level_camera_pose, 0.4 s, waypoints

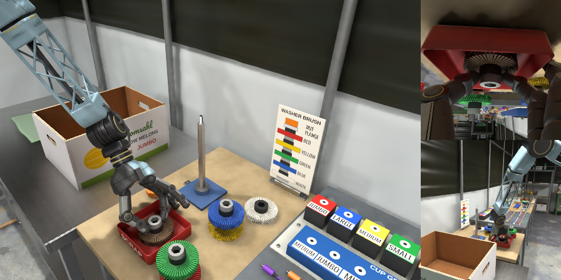R -155 616 596, 44 80 -40, 69 -2 72, 35, tips 0 -32 175, 30 94 177, 0 27 178, -30 93 177. Camera 664, 0 51 86, 100 0 0
R461654399544580460569498572035t500500500i500500500m500500500r500500500

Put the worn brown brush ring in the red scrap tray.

R461654399544581461568498573040t500496500i500501500m500504500r500501499
